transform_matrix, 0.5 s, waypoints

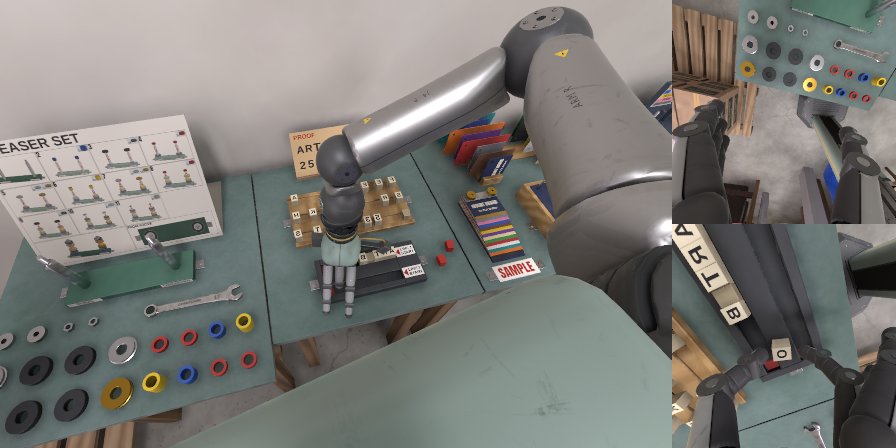R 390 -155 872, -7 3 -100, -88 46 8, 35, tips 0 -28 145, 23 102 129, 0 25 146, -23 99 133. L 347 444 1177, 0 0 -100, 0 -100 0, 126, tips 0 76 145, 23 -74 147, 0 -74 147, -23 -74 147. Base. Head -23 56. Camera 119 -27 1508, 51 -22 -83, -39 -92 0
right matrix: -0.461 -0.885 -0.072 0.390 -0.888 0.460 0.026 -0.155 0.010 0.076 -0.997 0.872; gripper: 0.035; thumb: 0.000 -0.028 0.145; index: 0.023 0.102 0.129; middle: 0.000 0.025 0.146; ring: -0.023 0.099 0.133
left matrix: 1.000 -0.002 -0.003 0.347 -0.002 -1.000 -0.002 0.444 -0.003 0.002 -1.000 1.177; gripper: 0.126; thumb: 0.000 0.076 0.145; index: 0.023 -0.074 0.147; middle: 0.000 -0.074 0.147; ring: -0.023 -0.074 0.147
base: 0.000 0.000 0.000
head: -0.402 0.978

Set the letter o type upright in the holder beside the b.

right matrix: -0.461 -0.885 -0.071 0.390 -0.887 0.460 0.026 -0.155 0.009 0.076 -0.997 0.868; gripper: 0.020; thumb: 0.000 -0.021 0.145; middle: 0.000 0.016 0.146; ring: -0.023 0.102 0.129
left matrix: 1.000 -0.002 -0.002 0.347 -0.002 -1.000 -0.002 0.444 -0.002 0.002 -1.000 1.177
base: 0.000 0.000 0.001
head: -0.400 0.977
